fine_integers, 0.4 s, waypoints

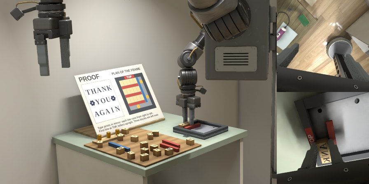R 299 -534 41, 1 0 -100, -84 54 -1, 27. L 461 469 457, 0 0 -100, 0 -100 0, 110. Camera -31 1496 621, 26 -94 -21, -97 -26 -4
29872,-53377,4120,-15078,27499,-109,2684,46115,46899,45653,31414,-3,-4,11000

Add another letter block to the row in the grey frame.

29884,-53384,5001,-15081,27493,-109,4184,46121,46903,45651,31412,-8,-4,11000
